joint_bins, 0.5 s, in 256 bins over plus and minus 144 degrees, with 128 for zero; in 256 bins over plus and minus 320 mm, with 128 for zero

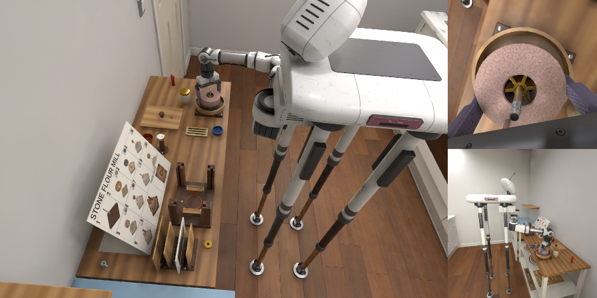R joints 105 91 -97 94 -83 90 -137, 502 -430 74, -10 15 -98, 82 57 0, 108. Torso joints 658. Base. Camera 387 745 1073, 1 -63 -77, -100 -8 5

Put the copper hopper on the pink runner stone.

128 129 129 128 129 129 128 255 128 128 128 128
